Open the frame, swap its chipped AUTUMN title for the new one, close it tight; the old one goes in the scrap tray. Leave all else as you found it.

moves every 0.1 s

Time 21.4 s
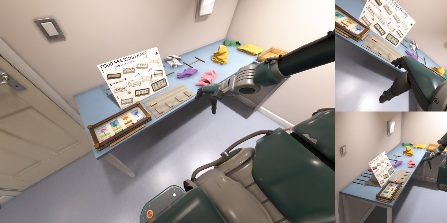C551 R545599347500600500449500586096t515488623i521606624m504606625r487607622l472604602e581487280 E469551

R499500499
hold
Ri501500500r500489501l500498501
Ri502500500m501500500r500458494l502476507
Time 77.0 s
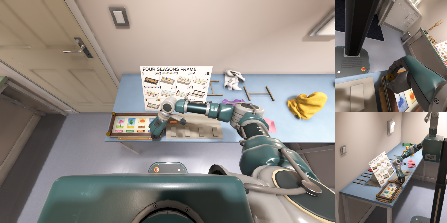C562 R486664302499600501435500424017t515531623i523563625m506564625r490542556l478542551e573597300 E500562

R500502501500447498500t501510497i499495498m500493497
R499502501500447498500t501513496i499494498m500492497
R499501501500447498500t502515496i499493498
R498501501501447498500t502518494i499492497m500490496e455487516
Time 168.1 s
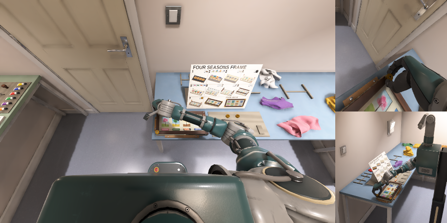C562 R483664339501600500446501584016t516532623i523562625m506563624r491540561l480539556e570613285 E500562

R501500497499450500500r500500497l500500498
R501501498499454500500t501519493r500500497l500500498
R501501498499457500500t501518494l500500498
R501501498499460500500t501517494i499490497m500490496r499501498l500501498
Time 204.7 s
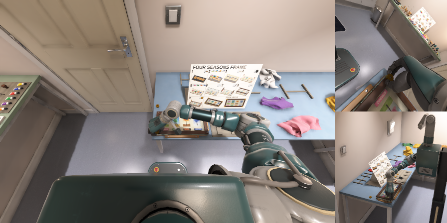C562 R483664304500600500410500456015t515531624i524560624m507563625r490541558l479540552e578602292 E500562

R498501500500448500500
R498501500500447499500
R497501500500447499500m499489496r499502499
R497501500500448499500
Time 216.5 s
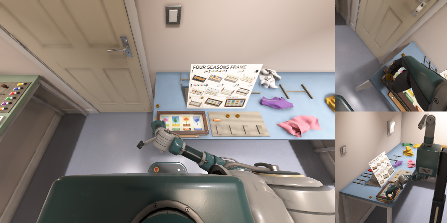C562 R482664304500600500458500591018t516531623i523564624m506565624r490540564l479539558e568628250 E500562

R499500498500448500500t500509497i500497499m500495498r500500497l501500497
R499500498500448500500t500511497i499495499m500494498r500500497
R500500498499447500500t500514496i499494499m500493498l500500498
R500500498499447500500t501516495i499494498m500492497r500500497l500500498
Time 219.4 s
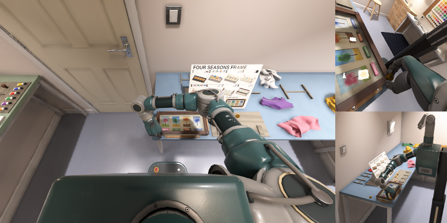C562 R483664305500600500549500413022t515529624i524565625m506567625r490543556l478542551e543593311 E500562

R501500498500553501500t500498500r500499501l500500501
R501499498500554500500t500498500m500501500r500498504l500498504
R501499497500554500500t500498500i500501500r500499504l500499503
R500500497500553501500t500498501i500502501r500497504l501498505e547509477
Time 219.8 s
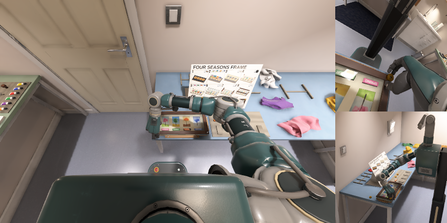C562 R484664305501600500471500404025t515527624i524566624m506568625r490542559l478540554e561598304 E500562

R499500497501554501500r500499505l501500503
R498499498501554501500r500499505l500500503
R498499497500553501500t500499500m500501500l500500502
R498499497500552501500r500500502
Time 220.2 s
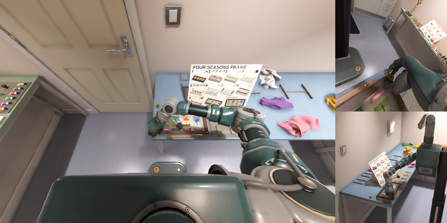C562 R483664304501600499412501453028t515525624i524568625m506568625r490540564l478540557e578601293 E500562

R497499498501551501500r500500502l501500501e523522457
R497498498501551502500r500500501l501500501
R497498498501552501500e503534446
R497498499501553501500l500499501
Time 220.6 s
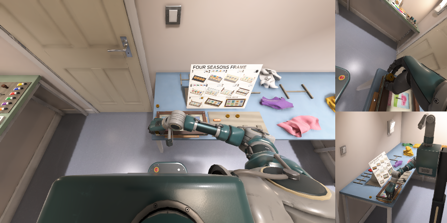C562 R483664304500600499404501527029t515525624i524568625m506569625r490540566l479540559e584612274 E500562

R496499500501554501500
R497499501501555500500
R498499501501555500500
R498498501501554500500e447526455
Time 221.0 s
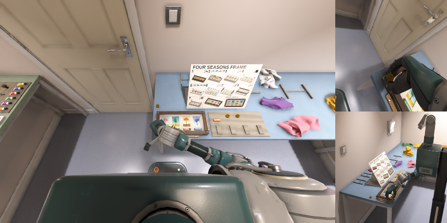C562 R482664304499600498453501588029t515525624i524568625m506569625r490540566l478539559e569628250 E500562

R499499501501544499500
R499499501501530499500
R500499500501516499500
R500499500501506499500
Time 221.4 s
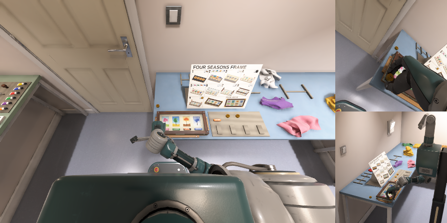C562 R482664304499600499497501600029t515525624i524568625m506569625r490540566l478539559e555633240 E500562

hold
hold
Rt500502500i500498500m500499500
R499499500500499500500t500505500i500495500m500496500
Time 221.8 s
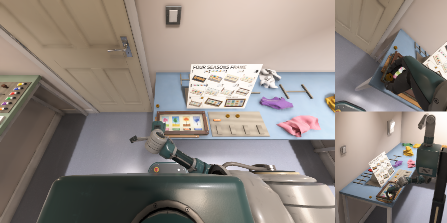C562 R482664304500600500499500600027t515525624i524567625m506569625r490540566l478539559e554633240 E500562

R499499500500497500500
R499500499500493500500t500504500m501496500
R499500498500482499500t500503499i500498499m500499499
R500500498501471500500t501510497i499495498m500496498r500500498l500501498e535490521
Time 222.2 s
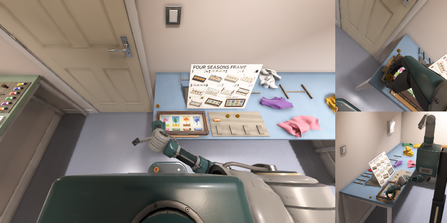C562 R482664304500600500479500598019t515530624i524563625m506566625r490540566l478539559e558632243 E500562

R500500498500460500500t501510497r500500497l501500497
R500500498500452500500t500511497i499495499m500494498l501501497
R500500499500448500500t500512496i499493498m500493498r500500497l501501498
R500500499500447500500t500514496i499492498m500492498r500500497l501501498
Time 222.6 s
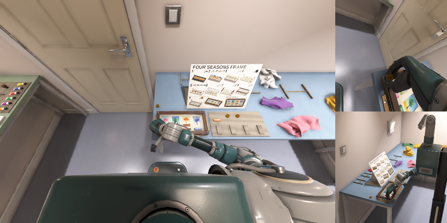C562 R482664304501600500420501560015t516533623i523562625m506565624r490540562l479540556e577622259 E500562

R500500499499447500500t500517494i499492497m500491497l500500498
R501500499499447500500t500519493i499491497m500491496r500500497l500500498
R501501499499448500500l500500498
R501501500499448500500t500520493m500490497r500501497l500501498
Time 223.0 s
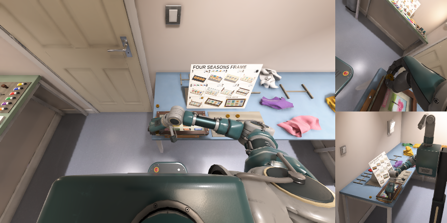C562 R483664304501600500401501486014t516533623i524561624m506564624r490540559l479540553e583606283 E500562

R500501500499447500500t500519493l500501498
R500501500500447500500
R500501500500447500500t499516494i499493498m499491497r500501499l500501499
R499502500499447499500t499514496i499494499m500493498
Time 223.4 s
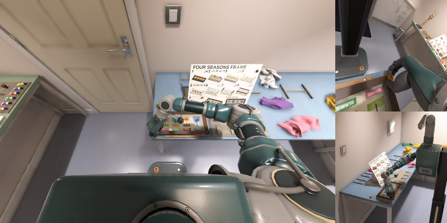C562 R483664305499600500440500420014t516533623i524561624m506564625r490541557l478542551e572600298 E500562

R499502500500447499500t499512497i499495499m500494498r499501499
R498501500500446499500t498510497i499496499r499501499
R498502500500446498500t498508498i499498499m500496499
R498502500500447498500t498505498i499499499m500498499r500501499
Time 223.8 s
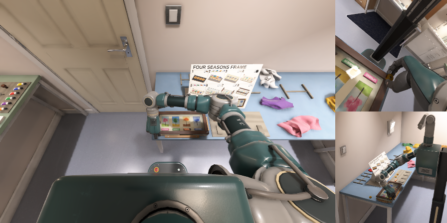C562 R483663305499600500515500401015t516532624i524561625m506564625r490542556l478542551e553596308 E500562

R497502500501447499500t497503499i500499500r500501500
R497502499501449499500t497504499i500499500r500500501l500499501
R497501499500460499500t498508498i500496499m500496499e471489507
R497501499500473499500t499516495i499493498m500493498
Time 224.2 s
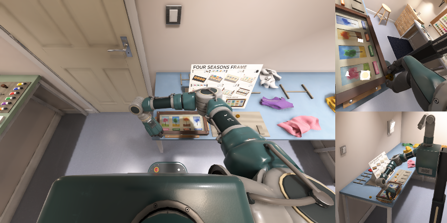C562 R483664306499600499572500430016t516532624i524561625m506565624r490542557l478541552e539591312 E500562

R498501499500486499500l501500500
Rm500492498r500501499
Rt499513496m500493498l500501499
Rt499511497i499495499
Rt499508498i499496499m500496499
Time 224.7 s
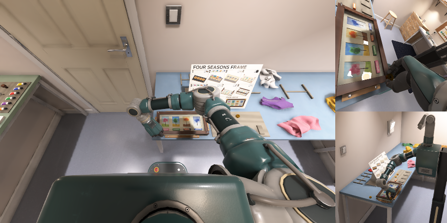C562 R483664306500600499577499436015t516532624i524561625m507564625r490543556l478542551e536590312 E500562

R499501498501502500500t500503500i500499500m500499500l501499500
R499501498501505500500t500500499i500501500m500501500l501499501
R499501498500514500500t500499500i500502500m500501500
R499501499500525500500t500499500i500502500m500502500
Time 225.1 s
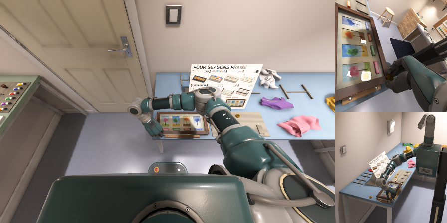C562 R483664305500600500573500431018t516531624i524562625m507566625r490543556l478541552e538591312 E500562

R500501498500538500500t500498500i500502500m500502500
R501500498501548500500t500497500i500503500m500503500e533510491
R501500498500552500500
R501500498500553501500i500503500m500500499r500499501
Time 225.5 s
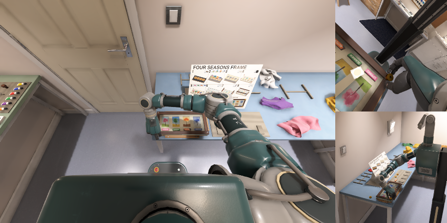C562 R483664305500600500520500402024t515528624i524565625m507569625r490543556l478541552e551596308 E500562

R500500498500553501500t500499500m500499500r500498504l500499502
R500499498500553501500t500498500i500502500r500499504l501498505e546509478
R500499497500553500500r500499503
R499499497500553501500m499501500r500500502l500500503
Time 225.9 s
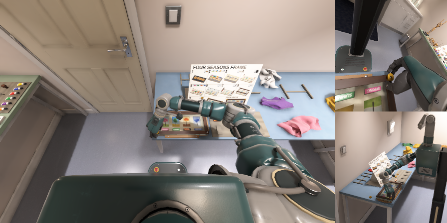C562 R484664304501600500436500423027t515526624i524568625m507568625r490541561l479539556e570600298 E500562

R498500497500553501500r500500502l500500503
R498499497501553501500r500500502l500500502
R497499497501552501500r500500502
R497499498501551501500r500500502l500500501
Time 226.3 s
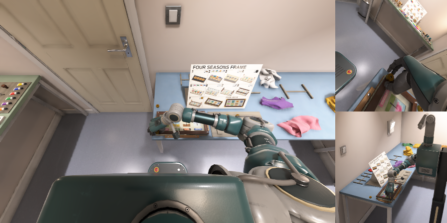C562 R483664304501600499400501492028t515525624i524568625m506569625r490541563l478539558e583605284 E500562

R496499499501552501500r500500502
R497499499501553500500
R497499499501554500500r500499501
R497499500501554500500r500499501
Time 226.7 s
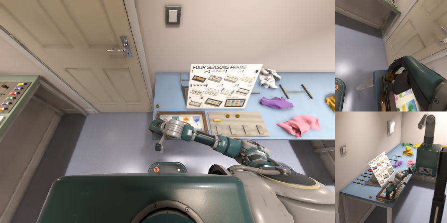C562 R482664304500600498424501565028t515525624i524568625m506569625r490541565l478539559e580620263 E500562

R497499501501554500500
R498499501501553499500e447528457
R498499500501542499500
R498499500501528499500
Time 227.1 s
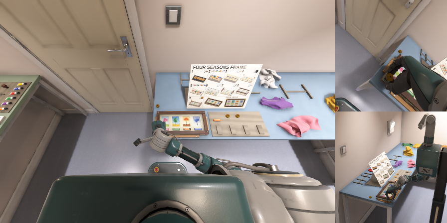C562 R482664304499600499487501599028t515525624i524568625m506569625r490540566l478539559e560631245 E500562

R499500500501515499500
hold
hold
hold
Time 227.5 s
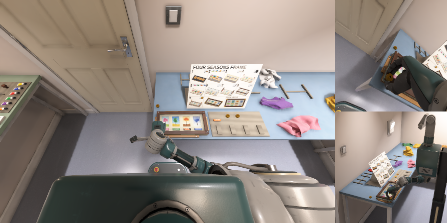C562 R482664304499600500500500600028t515525624i524568625m506569625r490540566l478539559e555633242 E500562

R499500499500499499500t500504500i499495500m500496500
hold
R499500499500497500500m500496500
R499500499500492500500i500499500m500499500
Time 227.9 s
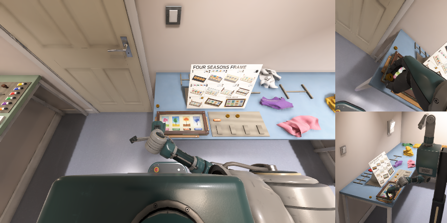C562 R482664304500600500497500600021t515529624i523564625m506566625r490540566l478539559e556633243 E500562

R499499499500482500500t500508498i500497499m500496498r500500498l501500499
R500500499500471500500t501517495i499492498m500492497r500500497l501500497
R500500498500460500500t502521492i499490496m500490495r500500497e545481532
R500500498500452499500r500500497l501500497
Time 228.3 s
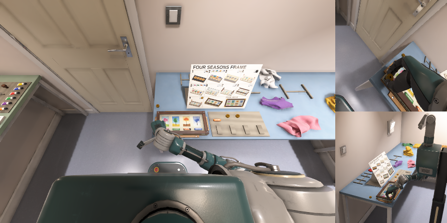C562 R482664304500600500466500594015t516533623i523562625m506565624r490540564l479539557e569628251 E500562

R500500499500448500500t501520493i498489497m500488496r500500497
R500500499500447500500i498489497l501501498
R500500498500447500500r500500497l500500498
R501500499499447500500t500519493i499491497m500490496l500500498
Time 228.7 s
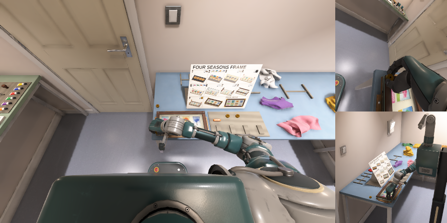C562 R482664304501600501406501534014t516533623i523561625m506564625r490540560l479540554e583613273 E500562

R501501499499449500500t500514495i499494498m500493497r500501497l500500498
R501501500499450500500t500509498i499497499m500495499l500501498e489473543
R501501500499449500500t500507498i499498499m500496499
R500501500499447500500t499506499r499501499l500501499
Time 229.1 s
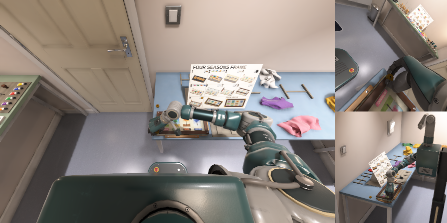C562 R483664304500600500408500460016t516532624i523562625m506564625r490541557l479540552e580600292 E500562

R500502500500447499500t499505499m500497499l500501499
R499502500500447499500t500507498m500496498r500501499
R499502501500447499500t500509497i500496499m500495498r500502499
R499502501500447499500t500511496
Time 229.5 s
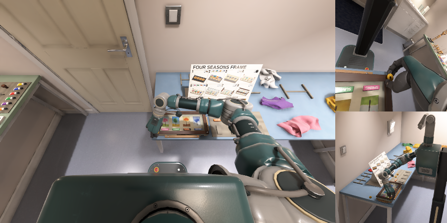C562 R483664305499600501455500411016t516532624i523562625m506564624r490542556l478541551e563597304 E500562

R498501500500446499500t500514496i499494499m500493498
R498501500500446498500t500517494i499492498m499491497
R498502500500447498500t500518494e455487513
R497502499500449499500t500516494
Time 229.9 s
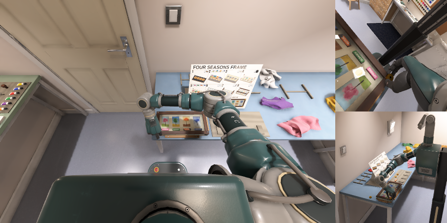C562 R483664305499600500541500409015t517533623i524561625m506564624r490543556l478541551e545592311 E500562

R497501499500459499500t499514496i499494498m500493498
R498501499501472499500t499512496i498495498m500494498
R498501498501485499500t498510497m500495498
R498501498500494500500t498509498i499496499
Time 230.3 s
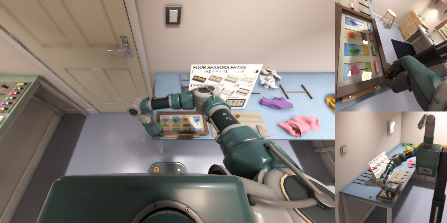C562 R483664306500600500576500435015t517532623i523562625m506564625r490543556l478541551e536589313 E500562

Rt498511497i499495499
Rt498513496i499494498m500494498
R499500499
hold
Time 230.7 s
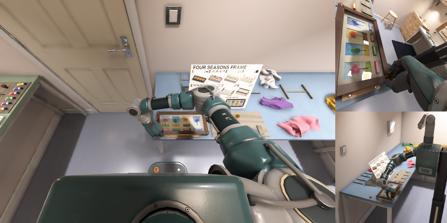C562 R483664306500600499577500436015t516532624i523561625m506564625r490543556l478541551e536589313 E500562

hold
hold
R499500499
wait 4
R499501499500502500500t499506498i500497499m500497499
R499502498500505500500t501500500i500499500m500499500
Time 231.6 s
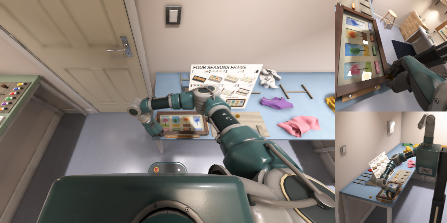C562 R483664306500600499576500435015t516532624i523562625m506564625r490543556l478541551e537590313 E500562

R499502498500514500500t500499500i500501500m500501500
R500501498500525500500t500499500i500502500m500502500
R501501498500538500500t500498500i500503500m500502500
R501501499500548500500t500498500i500503500m500503500
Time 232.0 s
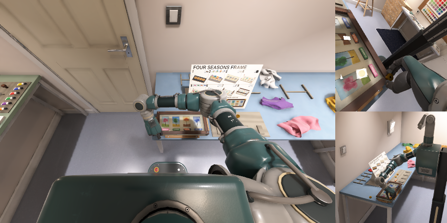C562 R483664305500600500540500408021t516529624i524564625m506567625r490543556l478541551e543593311 E500562

R501500499500552500500t500498500m500502500e539510489
R501499498500553500500m500501500
R501499497500554500500t500498500i500502500r500498503l500500502
R501500497500554501500t499498500r500497504l500499503e548509477
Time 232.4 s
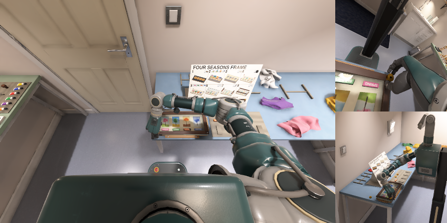C562 R484664305501600500461500408025t516527624i524567625m506568625r490542558l478541552e561598304 E500562

R500500497500553501500t499498500i500502500r500498506l501498506
R499499498500553501500m501501500
R498499498501552501500t500498500l500500503
R498499497501551501500r500500502l500500502
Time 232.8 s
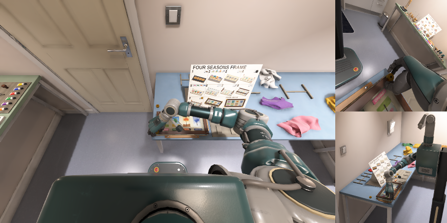C562 R483664304501600500407501462028t515525624i524568625m506569625r490541563l478540557e578601293 E500562

R497499497500551501500r500500502l500500502e523522457
R497499498500551501500r500500502
R497499498501552501500t500500501r500500502e502534447
R497499499501553500500l500500501
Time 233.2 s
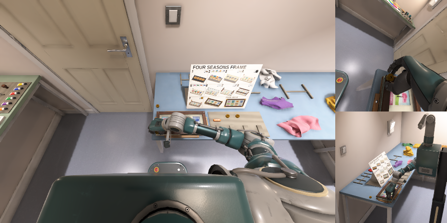C562 R483664304500600499404500528029t515524624i524568625m507569625r490540565l478539559e584612274 E500562

R497499500501554500500
R497499501501554500500
R498499501501554499500
R498499501501553499500
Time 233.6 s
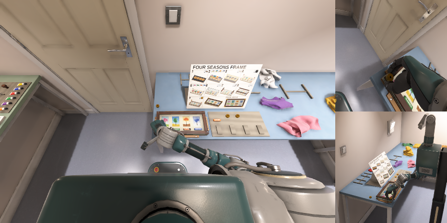C562 R482664304499600498462501593029t515525625i524568625m507569625r490540566l478539560e569628251 E500562

R499499500501543499500e453517468
R499499500501530499500
R500500500501516499500
R499500500501506499500
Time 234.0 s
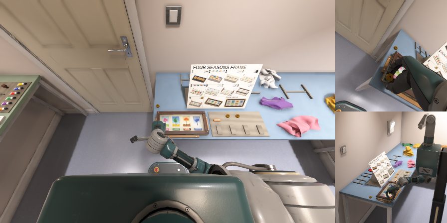C562 R482664304499600500499500600029t515525625i524568625m507569625r490540566l478539560e555633241 E500562

hold
hold
Rt500503500m500499501
R499500499500498500500t500505500i500497501m500496501
R499500499500496500500m500495500
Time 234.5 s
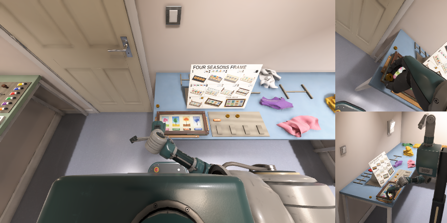C562 R482664304500600500498500600024t515528625i524567626m507567626r490540566l478539560e555633241 E500562

R499500499500492499500i500496500
R499500499500483499500t500507498m500496498
R499500498500472500500t500501500m500498500
R500500498500460500500e546482532
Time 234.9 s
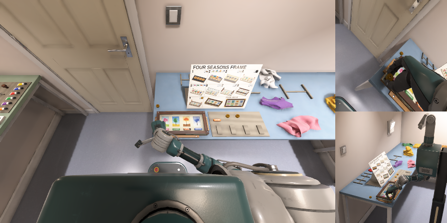C562 R482664304500600500466500594019t516530624i524564625m507566626r490540566l478539560e563631245 E500562

R500500498500451500500t499499500m500498500
R501500498500448500500m500497499
R500500498499447500500i500499500
R500500498499447500500m500497499
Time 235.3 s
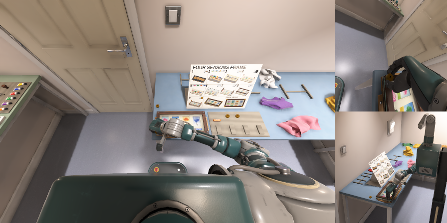C562 R482664304501600500414501552020t515529624i524564625m506565626r490540566l478539560e581618266 E500562

R501500498499448500500m500497499
R501501498499448500500t500501500m500497499
R501501499499448500500m500496499e489474544
R501501500499447500500
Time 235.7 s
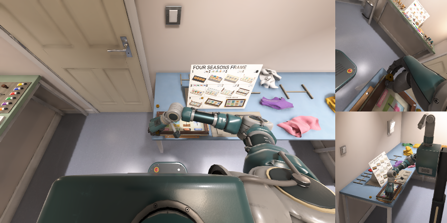C562 R483664304500600501405500467020t515529625i524564625m506564625r490540566l478539560e582604287 E500562

R501501499499447500500
R501501500499447499500t501502500
R500501500500447499500
R500501501500447499500
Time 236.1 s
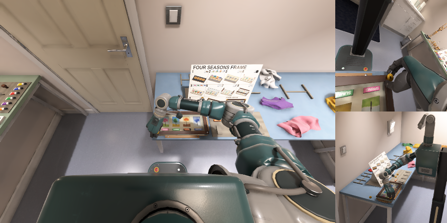C562 R484664305499600500449500414019t515529625i524563625m506564625r490540566l478539560e567599301 E500562

R500501501500448499500
R499501501500448499500t500502499
R499501501501448499500m500497499
R499500501501448499500t500503499e458486514
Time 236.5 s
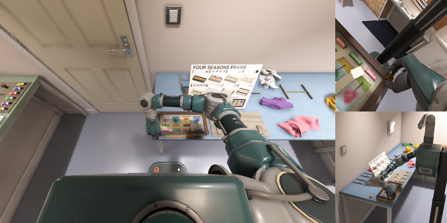C562 R484664305499600500534500406019t515529624i524563625m506563625r490540566l478539560e549595309 E500562

R498500501501450499500
R498500500500461499500
R499500500500474500500
R499501500500487500500
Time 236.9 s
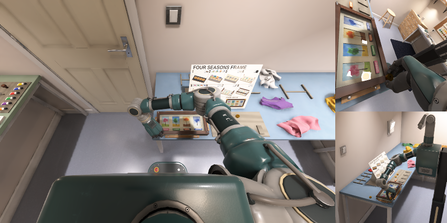C562 R483664306500600499576500435019t515529624i524564625m506564625r490540566l478539560e537591312 E500562

Rt500503499
R499500500501500500500
Rt499503499
hold
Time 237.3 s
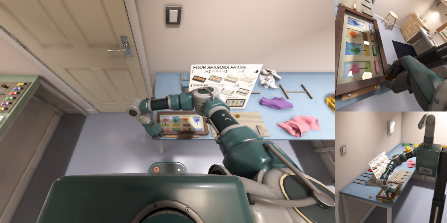C562 R483664306500600500577500437019t515530624i524564625m506564625r490540566l478539560e536590312 E500562

Rt499500500i500504500m501501500
R499500499500502500500t500497500i500506500m501504500
R499500498500505500500t500496500m501504500
R500501498500515500500t500496500i500502500m500504500
